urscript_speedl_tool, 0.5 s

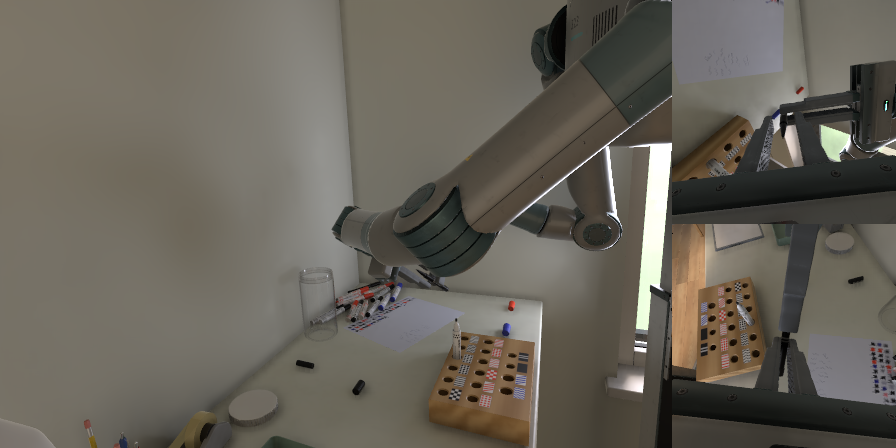R 219 360 953, -35 77 -54, -67 19 72, 11. L 189 339 932, 65 61 44, 36 -77 54, 33. Base. Camera 530, -2 21 98, 100 8 0

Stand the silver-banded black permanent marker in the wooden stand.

speedl(in_tool([0.000, 0.000, 0.000, 0.00, 0.00, 0.00]), a=5) # right
rq_move(241) # right
speedl(in_tool([0.000, -0.001, -0.001, 0.00, 0.00, 0.00]), a=5) # left
rq_move(240) # left
set_base([0.000, 0.000, 0.000])
